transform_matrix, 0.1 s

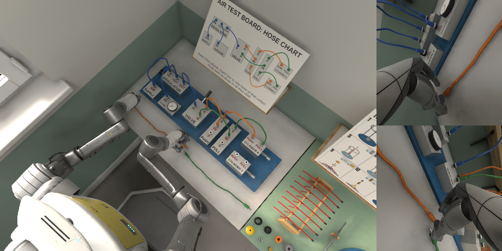R 507 66 748, 5 -49 -87, 99 11 0, 10, tips 17 32 122, 18 70 124, 7 46 80, -11 43 71. L 521 436 748, 9 47 -88, -98 18 0, 11, tips 17 -31 122, 18 -70 123, 7 -47 80, -11 -43 71. Base. Camera 329 -218 2036, 20 24 -95, 61 -79 -7
right matrix: -0.098 0.994 0.051 0.507 0.864 0.111 -0.490 0.066 -0.493 -0.004 -0.870 0.748; gripper: 0.010; thumb: 0.017 0.032 0.122; index: 0.018 0.070 0.124; middle: 0.007 0.046 0.080; ring: -0.011 0.043 0.071
left matrix: -0.162 -0.983 0.087 0.521 -0.863 0.184 0.471 0.436 -0.479 0.001 -0.878 0.748; gripper: 0.011; thumb: 0.017 -0.031 0.122; index: 0.018 -0.070 0.123; middle: 0.007 -0.047 0.080; ring: -0.011 -0.043 0.071
base: 0.000 0.000 0.000

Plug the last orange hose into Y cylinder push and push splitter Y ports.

right matrix: -0.081 0.996 0.047 0.508 0.869 0.093 -0.486 0.065 -0.489 0.002 -0.872 0.734; thumb: 0.016 0.032 0.122; index: 0.018 0.070 0.123; middle: 0.007 0.047 0.080; ring: -0.011 0.044 0.070
left matrix: -0.170 -0.981 0.090 0.520 -0.862 0.192 0.470 0.435 -0.478 0.002 -0.878 0.734
